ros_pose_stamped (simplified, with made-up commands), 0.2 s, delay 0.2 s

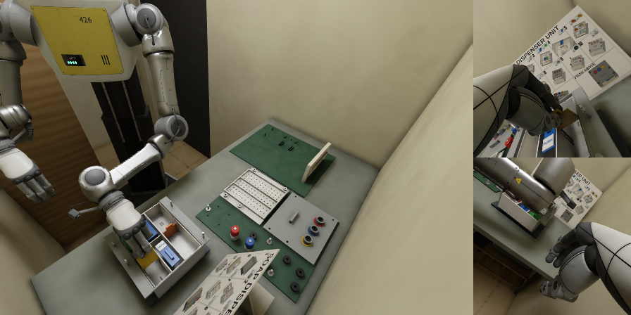R 505 -124 177, 7 6 -100, 76 64 9, 33, tips 14 26 135, 25 75 135, 6 76 135, -11 76 131. L 731 177 130, 34 31 -89, -71 -54 -45, 1, tips 17 -41 134, 26 -58 135, 7 -58 135, -11 -46 60. Base. Camera 1049 342 752, -71 19 -67, 21 98 6
right_pose: {position: {x: 0.5052, y: -0.1240, z: 0.1772}, orientation: {x: 0.422, y: 0.905, z: 0.041, w: 0.018}}
right_gripper: {position: 0.0332}
right_thumb: {thumb_x: 0.0145, thumb_y: 0.0261, thumb_z: 0.1345}
right_index: {index_x: 0.0246, index_y: 0.0751, index_z: 0.1352}
right_middle: {middle_x: 0.0063, middle_y: 0.0758, middle_z: 0.1352}
right_ring: {ring_x: -0.0112, ring_y: 0.0761, ring_z: 0.1313}
left_pose: {position: {x: 0.7307, y: 0.1769, z: 0.1303}, orientation: {x: -0.874, y: 0.426, z: -0.085, w: 0.218}}
left_gripper: {position: 0.0007}
left_thumb: {thumb_x: 0.0170, thumb_y: -0.0413, thumb_z: 0.1342}
left_index: {index_x: 0.0257, index_y: -0.0577, index_z: 0.1354}
left_middle: {middle_x: 0.0070, middle_y: -0.0585, middle_z: 0.1348}
left_ring: {ring_x: -0.0108, ring_y: -0.0462, ring_z: 0.0602}
base: {forward: 0.0000, left: 0.0000, turn_left: 0.000}

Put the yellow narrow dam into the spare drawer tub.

right_pose: {position: {x: 0.5050, y: -0.1238, z: 0.1773}, orientation: {x: 0.422, y: 0.905, z: 0.041, w: 0.018}}
right_gripper: {position: 0.0333}
right_thumb: {thumb_x: 0.0146, thumb_y: 0.0261, thumb_z: 0.1346}
right_index: {index_x: 0.0246, index_y: 0.0753, index_z: 0.1353}
right_middle: {middle_x: 0.0063, middle_y: 0.0754, middle_z: 0.1353}
right_ring: {ring_x: -0.0112, ring_y: 0.0761, ring_z: 0.1314}
left_pose: {position: {x: 0.7305, y: 0.1774, z: 0.1285}, orientation: {x: -0.881, y: 0.430, z: -0.068, w: 0.186}}
left_gripper: {position: 0.0000}
left_thumb: {thumb_x: 0.0140, thumb_y: -0.0623, thumb_z: 0.1262}
left_index: {index_x: 0.0230, index_y: -0.0466, index_z: 0.1307}
left_middle: {middle_x: 0.0063, middle_y: -0.0507, middle_z: 0.1309}
left_ring: {ring_x: -0.0108, ring_y: -0.0463, ring_z: 0.0602}
